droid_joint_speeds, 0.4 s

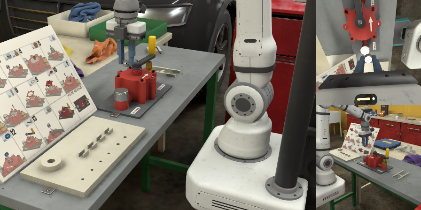R joints 3 0 118 1 62 86, 444 -17 152, 0 1 -100, -100 0 0, 23. Torso joints 441. Camera -95 989 558, 35 -83 -44, -92 -40 1

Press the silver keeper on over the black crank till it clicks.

[0.48, 0.16, -0.19, 0.00, 0.03, -0.48, 1.00, 0.000]
